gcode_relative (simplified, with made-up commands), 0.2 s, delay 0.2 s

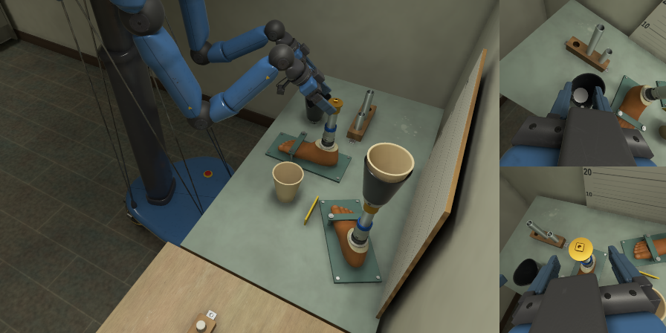R 596 -104 297, 70 12 -70, 16 -99 -1, 93. L 549 173 212, 71 -4 -70, 4 -99 9, 41. Base. Camera 491 -1100 1044, -10 67 -74, 99 15 0

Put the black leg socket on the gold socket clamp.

T1 G91 G1 X-36.5 Y-13.3 Z-5.7 A0.0 B0.0 C0.0 S93.7
T2 G91 G1 X4.2 Y5.5 Z-15.5 A-1.3 B0.0 C3.7 S35.7
